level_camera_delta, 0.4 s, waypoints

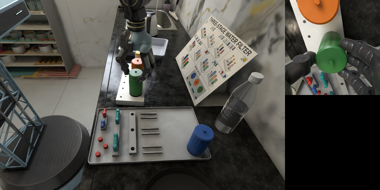R -14 372 525, 0 100 -1, 95 -1 -30, 56, tips 0 -42 176, 30 21 178, 0 37 178, -30 22 178. Base. Camera 516, 2 69 72, 100 -3 0

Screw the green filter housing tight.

R501500499500600500485t500510498i500496498m500495499r500495498
